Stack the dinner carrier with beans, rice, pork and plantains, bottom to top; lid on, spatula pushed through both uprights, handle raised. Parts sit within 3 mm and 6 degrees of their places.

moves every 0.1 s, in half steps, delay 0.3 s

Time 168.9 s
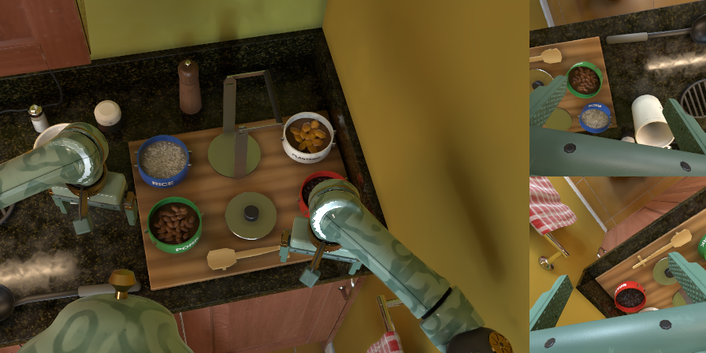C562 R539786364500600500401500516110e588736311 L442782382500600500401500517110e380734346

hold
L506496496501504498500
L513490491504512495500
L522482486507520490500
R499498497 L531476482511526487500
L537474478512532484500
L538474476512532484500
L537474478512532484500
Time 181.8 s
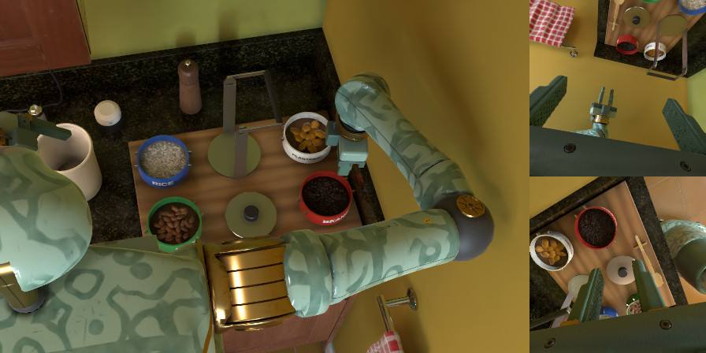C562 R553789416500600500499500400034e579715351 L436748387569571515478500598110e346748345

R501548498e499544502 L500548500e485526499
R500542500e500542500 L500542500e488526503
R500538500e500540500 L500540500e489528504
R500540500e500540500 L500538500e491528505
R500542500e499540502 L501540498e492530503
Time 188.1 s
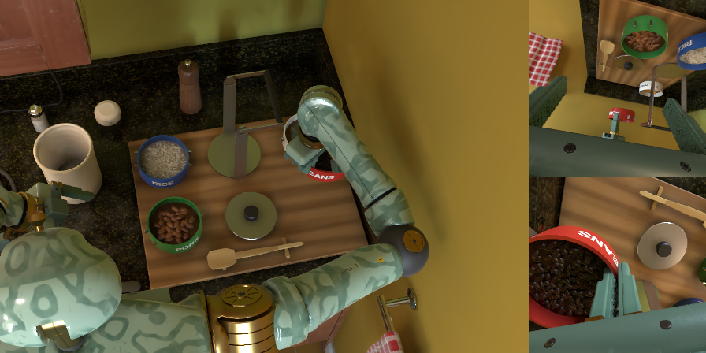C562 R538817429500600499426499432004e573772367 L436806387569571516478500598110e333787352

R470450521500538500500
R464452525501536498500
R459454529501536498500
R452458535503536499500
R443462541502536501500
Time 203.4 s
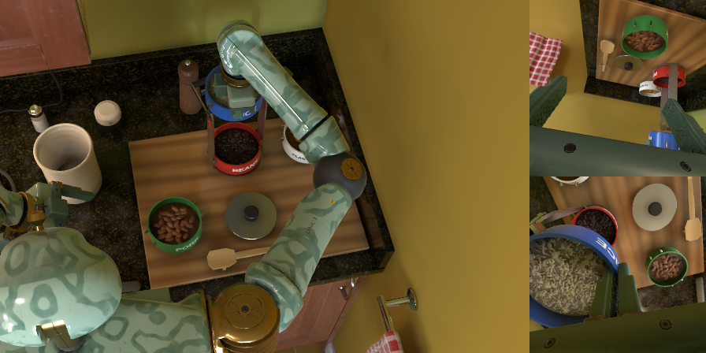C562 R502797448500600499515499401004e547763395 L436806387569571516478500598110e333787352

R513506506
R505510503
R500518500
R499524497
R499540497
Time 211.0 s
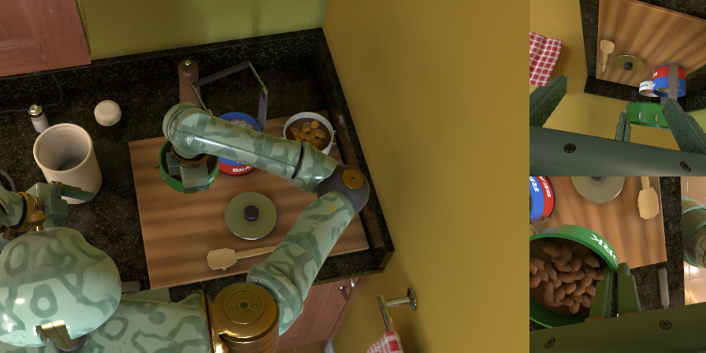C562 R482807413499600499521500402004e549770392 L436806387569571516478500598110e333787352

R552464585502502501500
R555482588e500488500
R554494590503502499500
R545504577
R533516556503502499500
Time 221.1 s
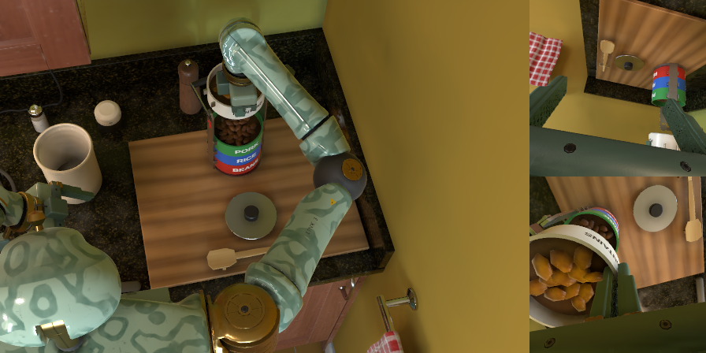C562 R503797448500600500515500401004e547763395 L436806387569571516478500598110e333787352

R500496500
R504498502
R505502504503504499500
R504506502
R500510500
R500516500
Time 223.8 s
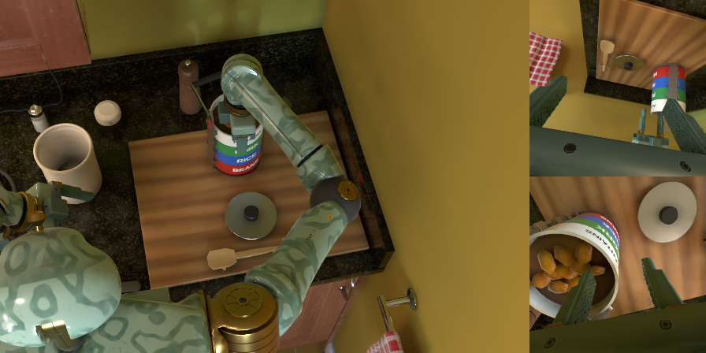C562 R504820447500600501513501401063e548779391 L436806387569571516478500598110e333787352

R516578443497500501500
R511598459
R507602468e510548465
R505596471e504546469
R505586471
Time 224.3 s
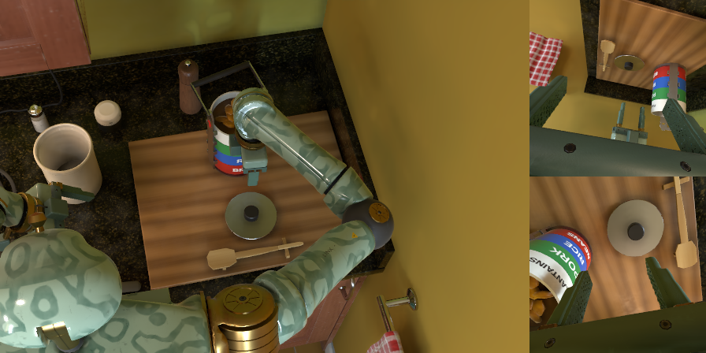C562 R510826430500600501513501401063e561780380 L436806387569571516478500598110e333787352

R503562479
R502540487
R501518494
hold
hold
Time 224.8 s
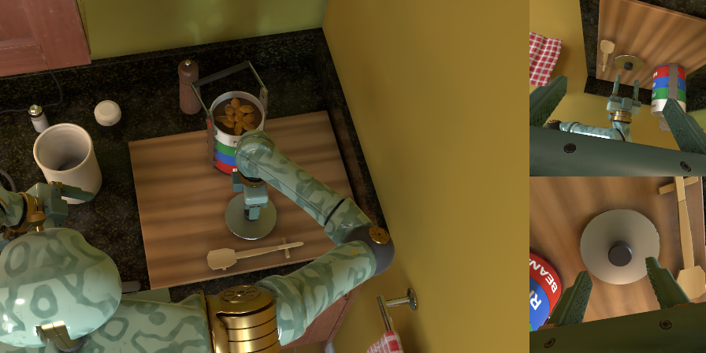C562 R511850422500600500513500401063e563790372 L436806387569571516478500598110e333787352

R500498500
R500500500
R500510500
R500520500
R502534501
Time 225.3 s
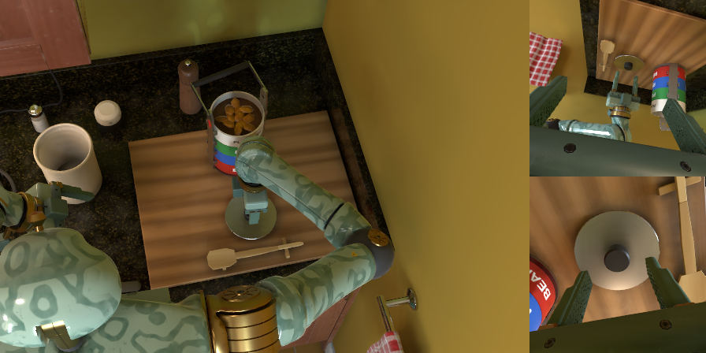C562 R511852422500600500513500401063e563791371 L436806387569571516478500598110e333787352

R503542499
R501538498
R500526500
R500514500
hold
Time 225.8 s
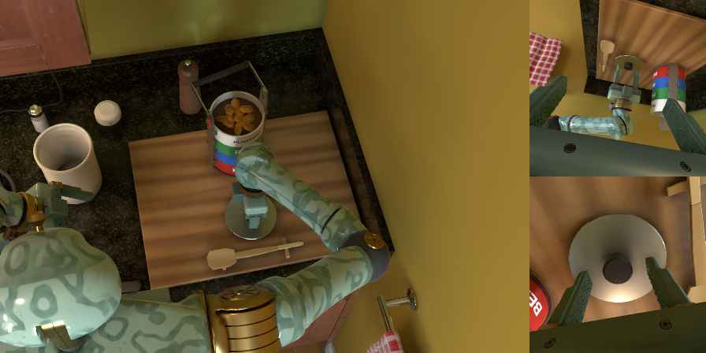C562 R512860422500600500513500401063e562794370 L436806387569571516478500598110e333787352

hold
R500498500500498500460
R500498500500498500460
R500498500500500500460
R501500498500500500467
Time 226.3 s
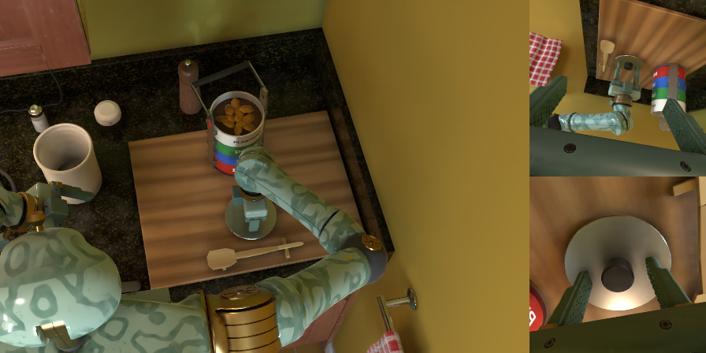C562 R512863422500600500513500401063e561795370 L436806387569571516478500598110e333787352

hold
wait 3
R498484499
R498466499
R498436499
R500412500
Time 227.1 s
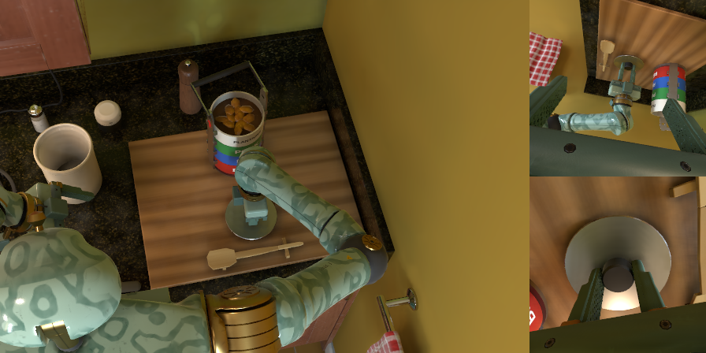C562 R512863422500600500514500401033e561795370 L436806387569571516478500598110e333787352

R500396500500502500500
R501388498
R501386498
R499388502
R497396516
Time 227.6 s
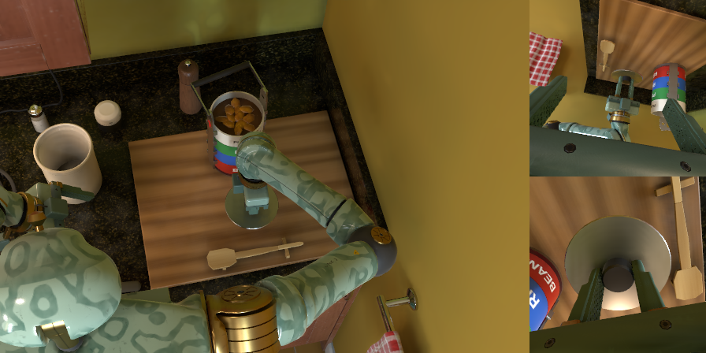C562 R511845422500600500514500401033e564787372 L436806387569571516478500598110e333787352

R494410535
R490446568
R486480595 L500500500
R483498605e428516559
R485500597
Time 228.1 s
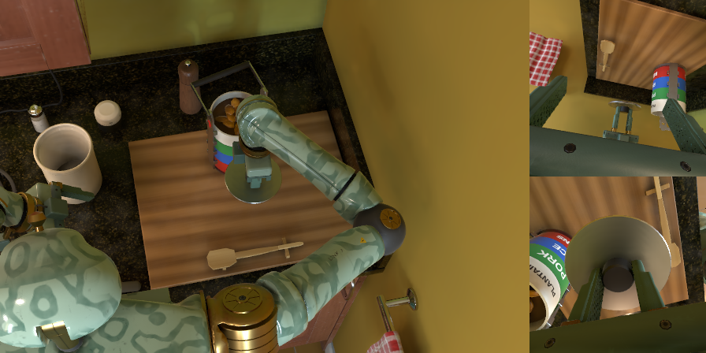C562 R511818425500600500513500401033e564775378 L436806387569571516478500598110e333787352

R490500573
R494500546
R497500521503500499500
hold
hold
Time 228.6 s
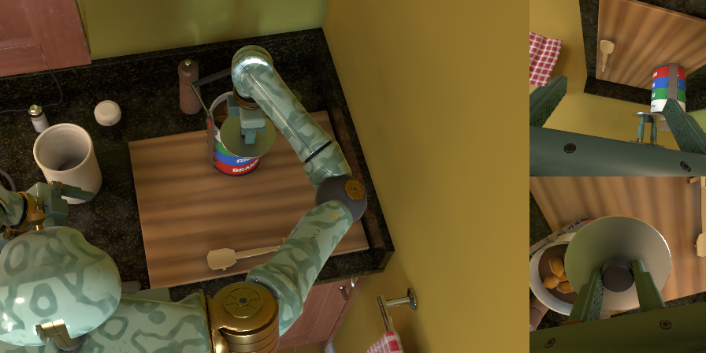C562 R508815449500600499513499401033e548777392 L436806387569571516478500598110e333787352

hold
hold
R497502510
R492504521
R485502531
R481500535
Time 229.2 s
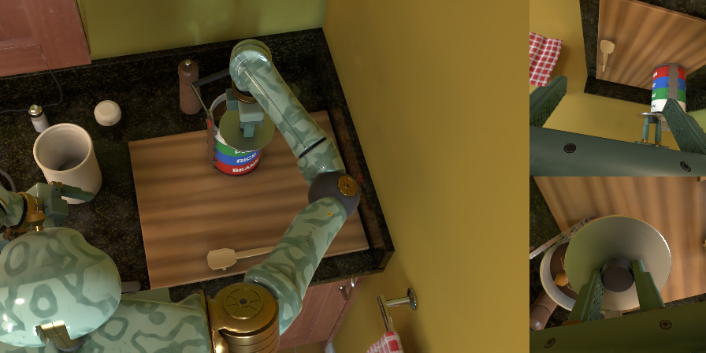C562 R507816452500600500513500401033e546777393 L436806387569571516478500598110e333787352

R480500537
R481500535
R487504523
R493510510
R499512502
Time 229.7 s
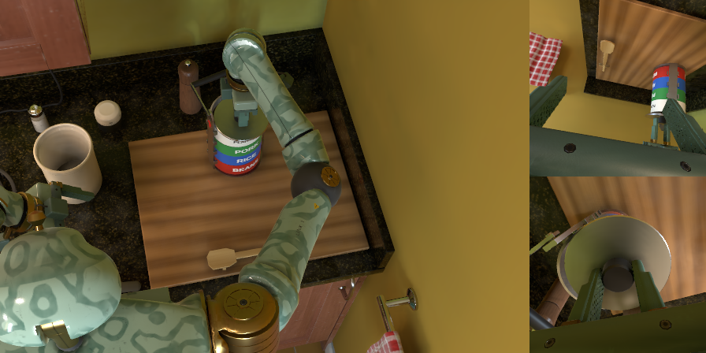C562 R504817460500600499513499401033e537776398 L436806387569571516478500598110e333787352

R501512498500500500523
hold
hold
hold
R500500500
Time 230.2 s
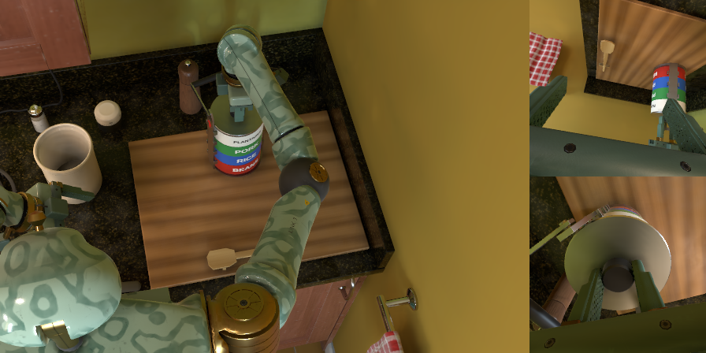C562 R502819463500600500513500401037e533777399 L436806387569571516478500598110e333787352

hold
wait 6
R499484497 L511506501500500500460
R500470496502500501540 L528516502
R502458492508504506540 L551532504
R503456488515508514540 L572544508
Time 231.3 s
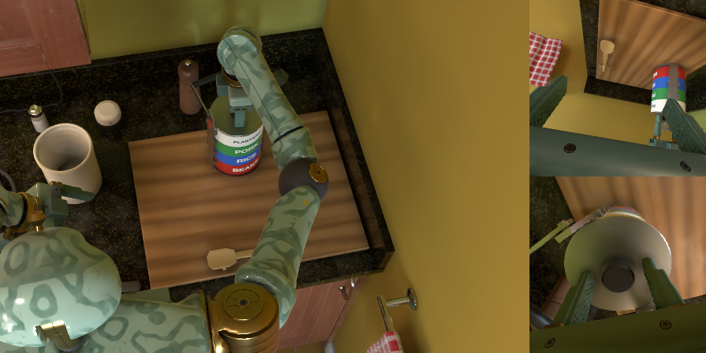C562 R502819463500600500513500401056e533777399 L436806387569571516478500598110e333787352

R504470482522510519514 L585554507
R504490478525512521500 L591558508
R504502478525514523500e562540450 L591560510501500498500
R504506478525514523500 L589560509
R504508478526512524500 L587564508500500500500
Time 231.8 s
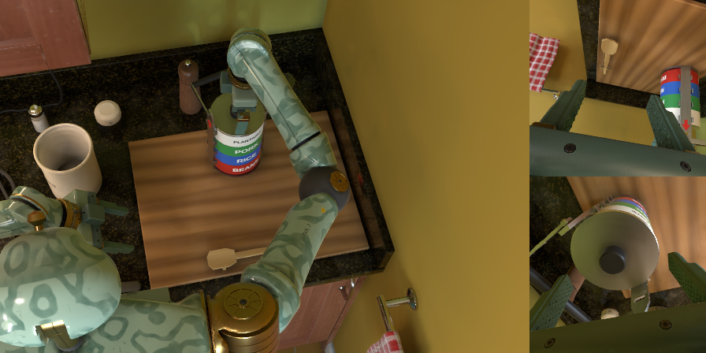C562 R502811460490599513507514401110e542776395 L453817389569571515478500598070e346794359

R504506478526512524500 L585568507
R504506478525512523500 L582570508
R504506478525512523500 L580572509
R504506478526512524500 L574570509
R504506478526512524500 L565566507502500501500
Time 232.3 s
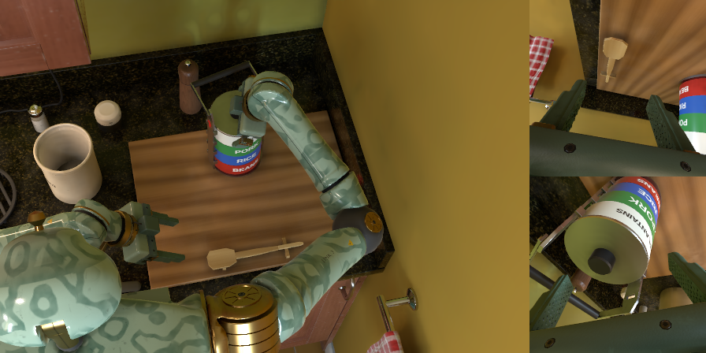C562 R503812454474589538489537408110e558786380 L476834391569571515479501598070e367806363

R506506478527514522500 L549550504
R506504478527514522500 L530530503
R504504478526512524500e527510433 L513514502
R502504477525510523500
R503504479520510518500
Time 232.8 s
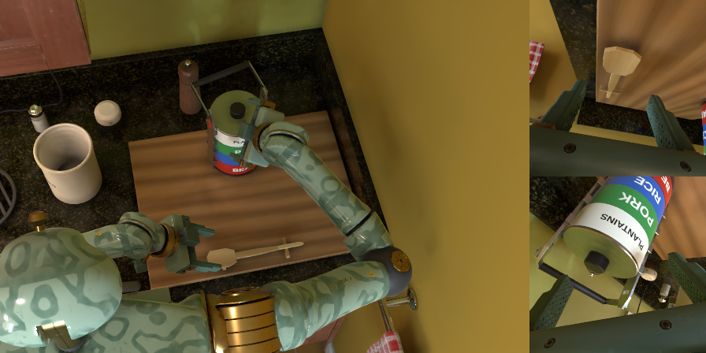C562 R505814449464570562470554422110e570789362 L493850393569571515479500598070e386812361

R504502487515508514500
R501502494509504509500
hold
R500500500
L500500500
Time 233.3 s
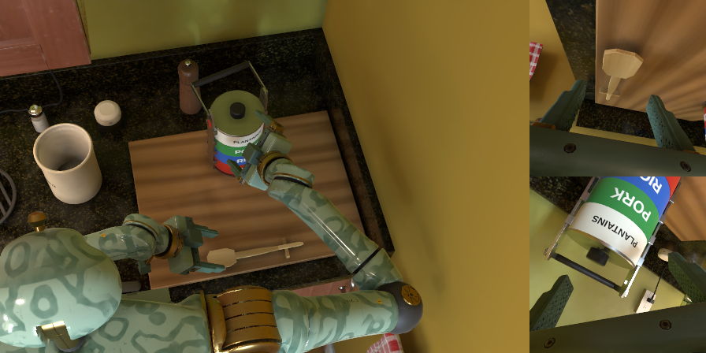C562 R506815444460550576454561436110e574793347 L494851394569571515479500598070e388813360

L500502500
L501510498
L501520498
L502534496
L502542496
L502538496
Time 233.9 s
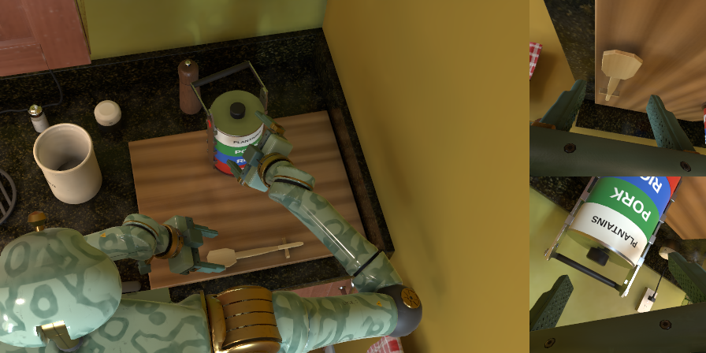C562 R506815444460550577453561436110e574794346 L494852394569571515479500598070e388813360

L502526496
L501514498
hold
hold
L501498498500500500460
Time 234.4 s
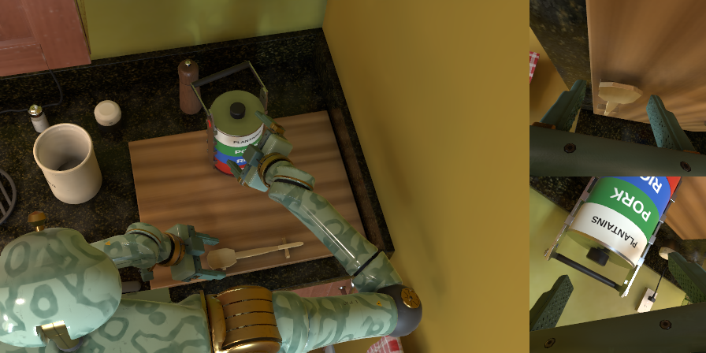C562 R506815444460550577453561436110e574794346 L495861393569571515479500598070e390816357

L501498498500500500460
L500500500500500500460
L500500500500500500490
L498500499500500500490
L498500499500500500490
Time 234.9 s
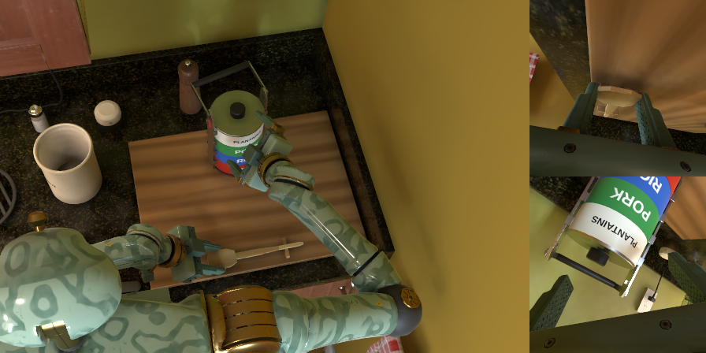C562 R506815444460550577453561436110e574794346 L495862393569571515478500598043e390816357

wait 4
L500486500
L496470503
L481450511500498500500
L463440522500494500500
L438444537500492500500
L420454546500490500500
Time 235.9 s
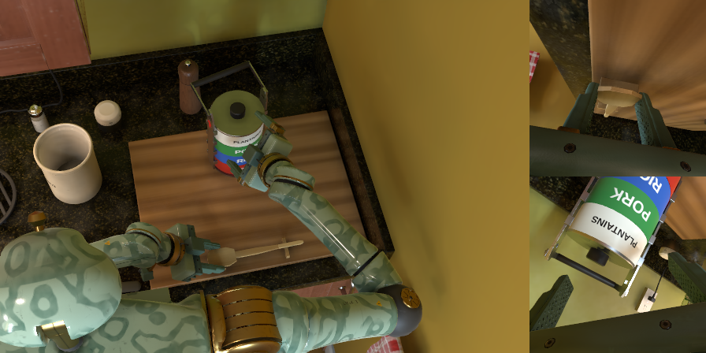C562 R506815444460550577453561436110e574794346 L494859393569571515478500598043e389815358

L413462552500490500500
L412464553500488500500
L413462552500488500500
L411460551500488500500
L414456550500490500500
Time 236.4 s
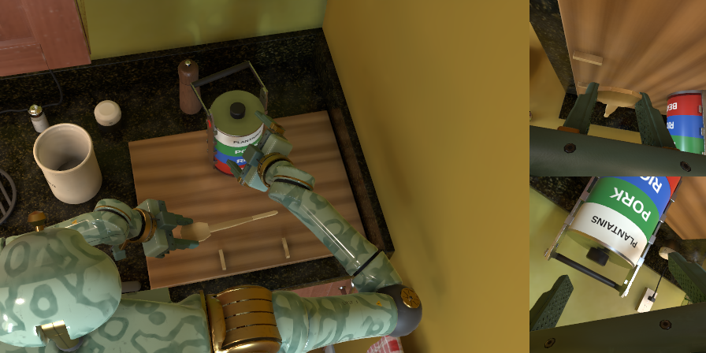C562 R506815444460550577453561436110e574794346 L478846403568571521471500596043e375810362

L417452549500490500500e449470500
L423442545500490500500
L426436542500490500500
L432428541500492500500
L440428538500492500500
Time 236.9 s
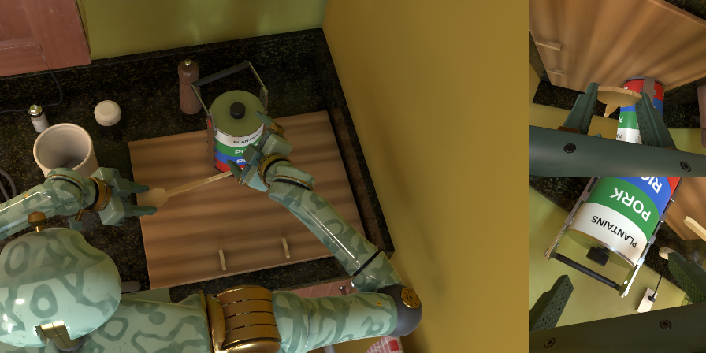C562 R506815444460550577453561436110e574794346 L455834417565571527461500592043e359802362

L461438535500494500500
L484456530500496500500
L506474525
L516490517500498500500
L514496509
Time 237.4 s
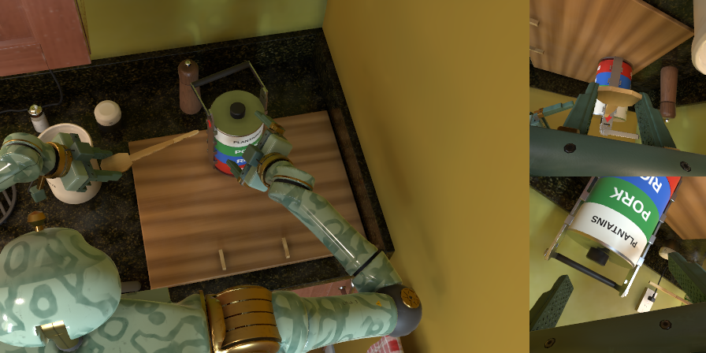C562 R506815444460550577453561436110e574794346 L439817427563571532455500589043e349791364

L505498503
hold
hold
L507500495
L514500493
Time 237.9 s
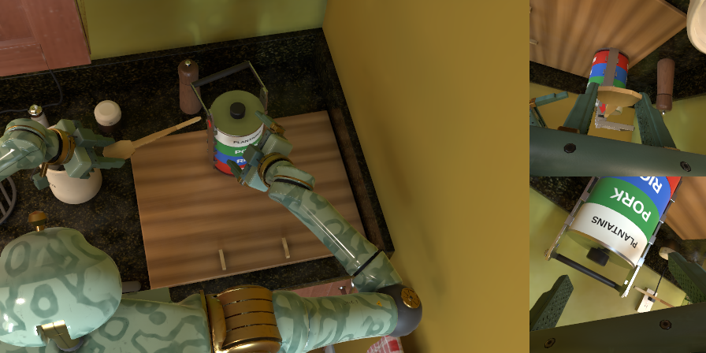C562 R506815444460550577453561436110e574794346 L441814431562571533454500589043e352789367

L518500495
L516500499
L509500500
hold
L501498498
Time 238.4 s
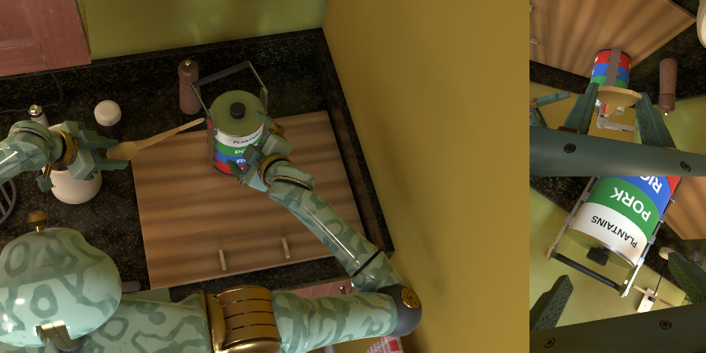C562 R506815444460550577453561436110e574794346 L443814430562571533454500589043e354789368

hold
hold
L502498501
L504498502
L505498503
L508500502
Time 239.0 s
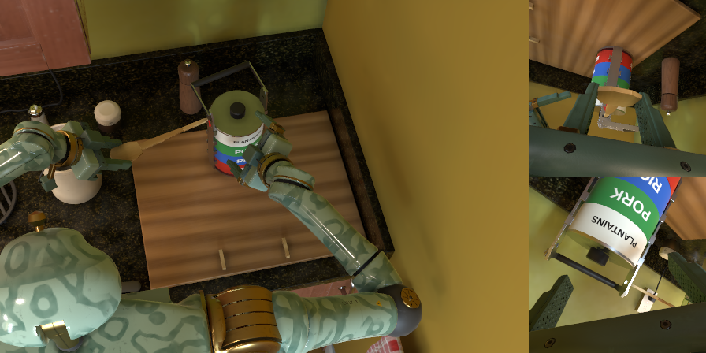C562 R506815444460550577453561436110e574794346 L445814430562571533453500589043e355789368

L510500503
L511498505
hold
hold
hold
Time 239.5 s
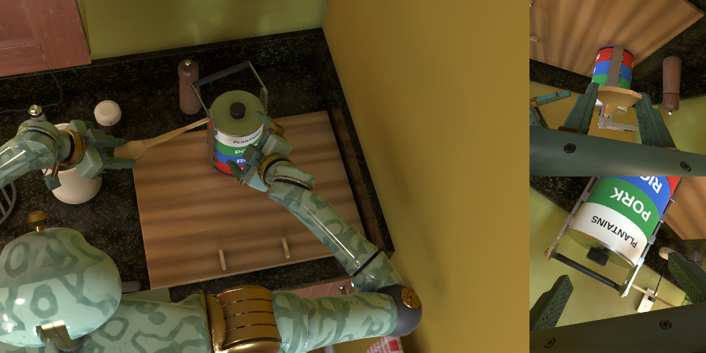C562 R506815444460550577453561436110e574794346 L447814431562571533454500589043e356789369

hold
L501500498
L505500503
L515500510
L530500516500502500500
L542500523
L551500527
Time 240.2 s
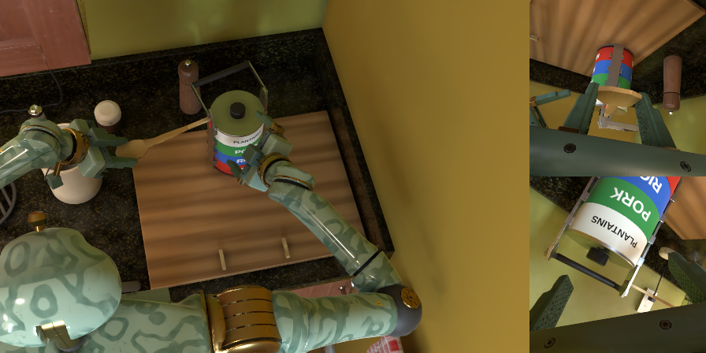C562 R506815444460550577453561436110e574794346 L448814432562571533454500589043e358789370

L559500530
L562500532
L564500533
L555500529
L541498520
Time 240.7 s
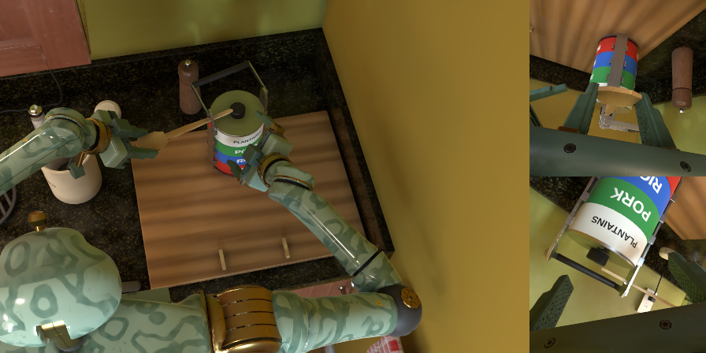C562 R506815444460550577453561436110e574794346 L459814438563571532455500589043e370787375

L524498509
L513498504
hold
hold
hold
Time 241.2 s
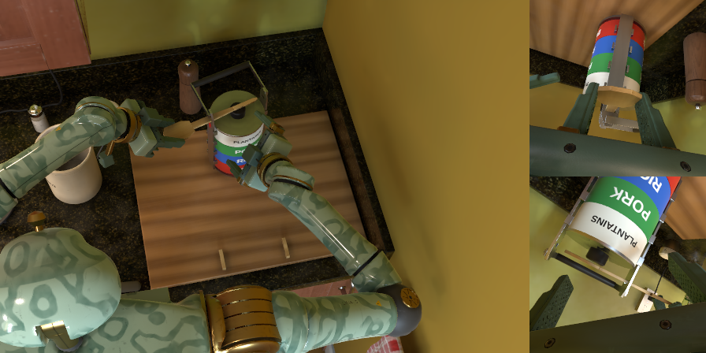C562 R506815444460550577454561436110e574794346 L471814445562571533454500589043e384785378

L505496498497502501500
L507496499496502503500
L507496499
hold
hold
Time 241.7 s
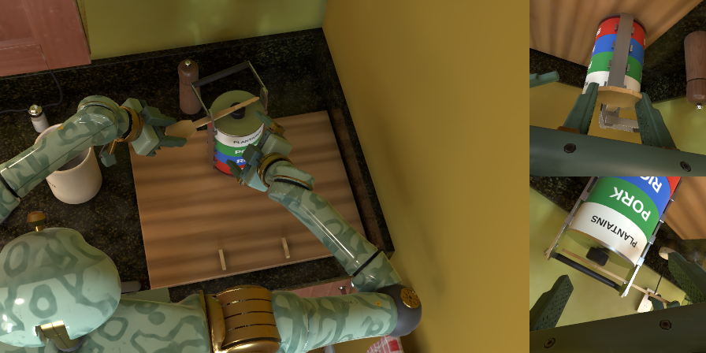C562 R506815444460550577453561436110e574794346 L472814445562572532454500589043e385784378

L505498498
L509500500
L512500503
L513498504
L518498504
L520500505
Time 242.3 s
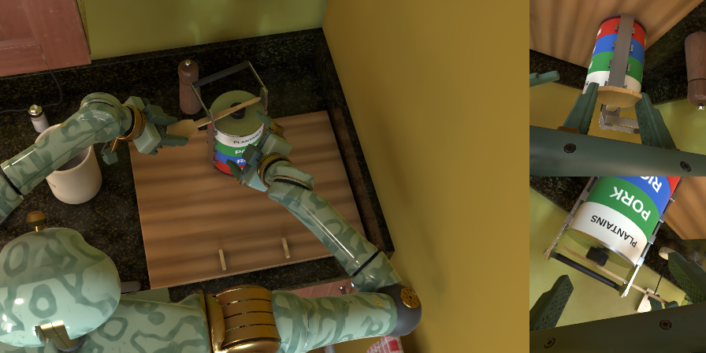C562 R506815444460550577454561436110e574794346 L473814446561572531454500589043e387783379

L514500502
hold
hold
hold
L512498503
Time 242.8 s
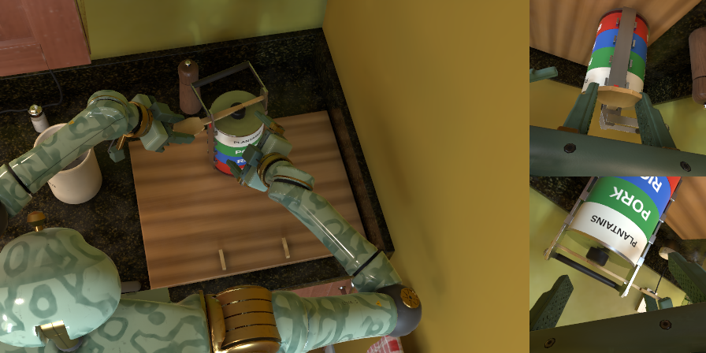C562 R506815444460550577453561436110e574794346 L476814447562572531454501589043e391782379

L519500507
L524500509
L523500507
L516500503
hold
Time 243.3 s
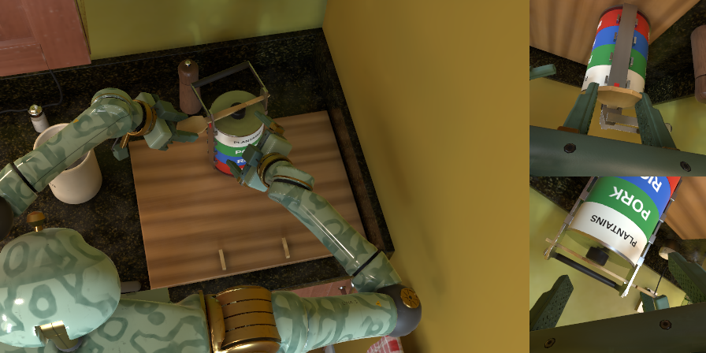C562 R506815444460550577453561436110e574794346 L478814449562572531454501589043e394781379

hold
hold
L496494494501502498532
R500498500501500498460 L484490488
R498492504499496493460 L466484479
R497482510497490488460 L453480473
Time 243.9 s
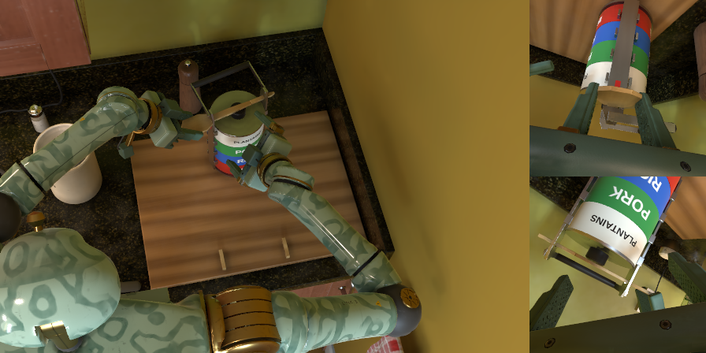C562 R506815444460550577453561436110e574794346 L480814450561572532454500589043e397780379

R499474517496484480465 L459478460
R500470522495480473500 L472480447
R500468527494478471500 L492480428
R498466528494478471500 L507480412
R495470529494478471500 L513482409
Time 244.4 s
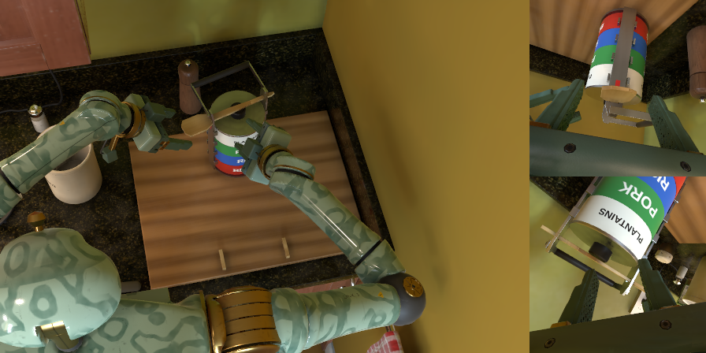C562 R505812446459554573463564432034e575788351 L472810444562572532454500589075e385782379

R492474531494478471500 L514486416
R487480540494478471500 L512490437
R484484548496478471500 L506494461
R476494555495478473500 L502496481
R470502563495478473500
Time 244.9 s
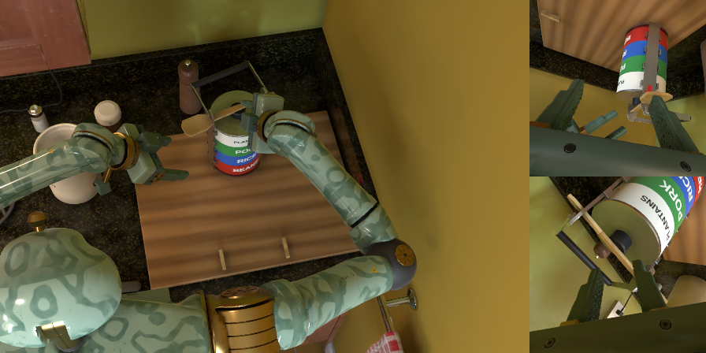C562 R505804454462569562496565424035e570784366 L473806423562572532454500589075e374784377

R465508570496480471500
R463512569496482471500
R470512554497486479500
R481508535500490487500
R492504516501496494500
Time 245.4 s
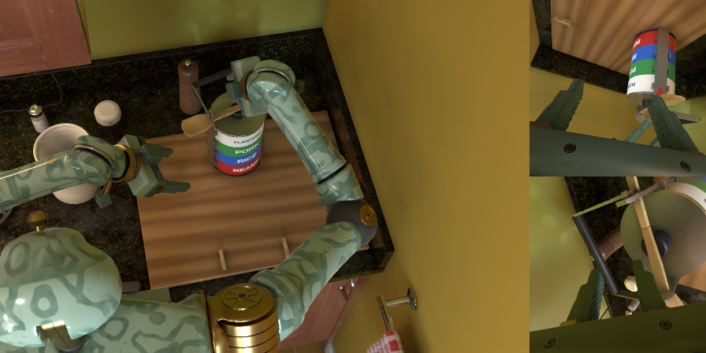C562 R498804470470581551528558424035e552785385 L473805418562572531455500589075e373784377

hold
hold
hold
R497502507
R496508513
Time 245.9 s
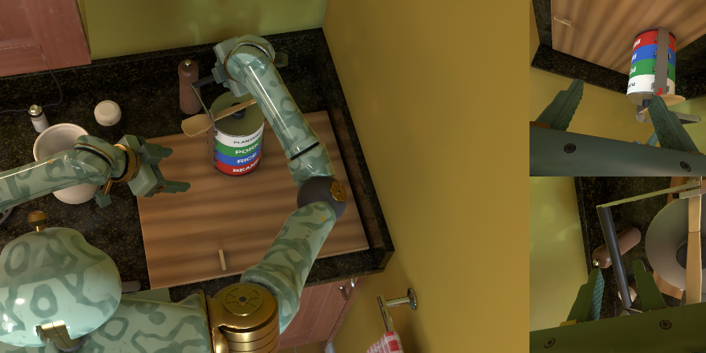C562 R494806478475585547541553426035e541783393 L473805418562572531455500589075e373784377

R491518518499502502500
R491528518
R495528511
R498522504
hold
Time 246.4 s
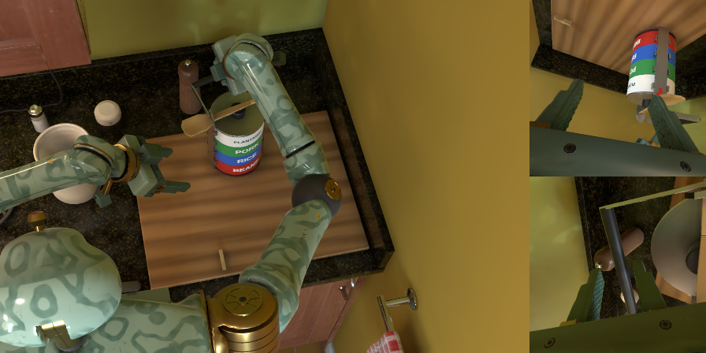C562 R492808481475585547540553425035e539783395 L473805418562572531455500589075e373784377

R501504498
hold
R501500498500500500476
hold
hold
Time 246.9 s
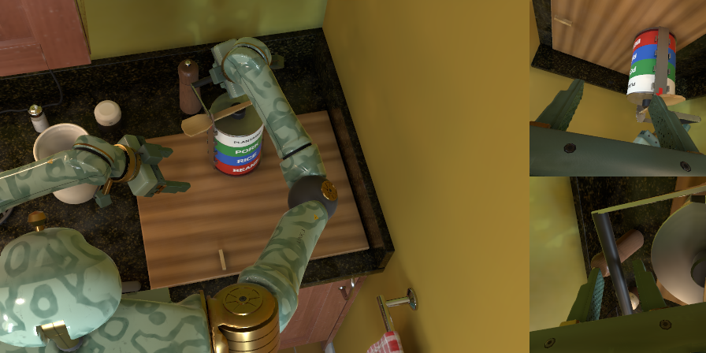C562 R492813482475585547539553425035e537785395 L473805418562572531455500589075e373784377

hold
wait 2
R499490497
R500480496502498501500
R503462490
R505448485504500502500
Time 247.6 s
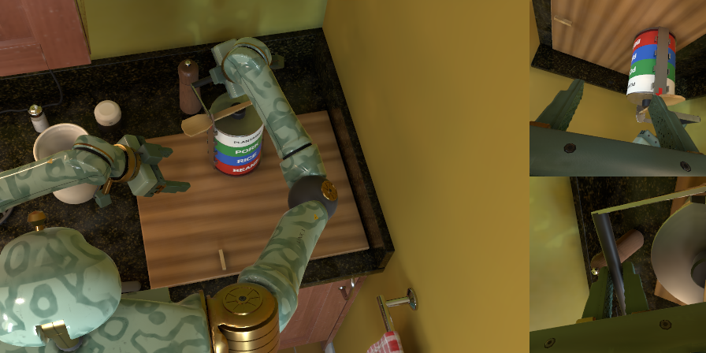C562 R492813482475585547540553425014e538785395 L473805418562572531455500589075e373784377

R513438473505500503500
R518436462508500506500
R526442450514500509507
R529454443517500510506
R531472444517500510500
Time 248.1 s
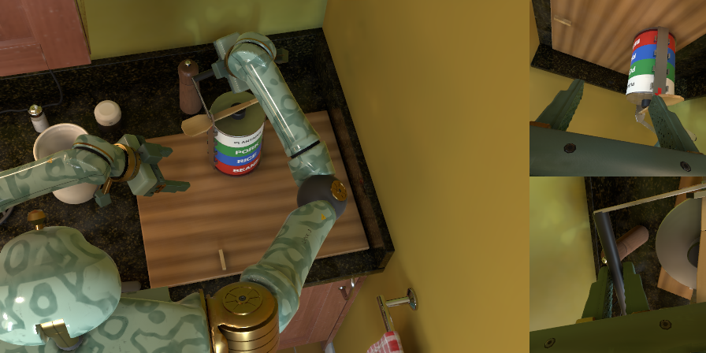C562 R494801479473582550539557428014e542782394 L473805418562572531455500589075e373784377

R527488449514500509500
R519498460510500507500
R513504473505500504500
hold
R500508496498500499526
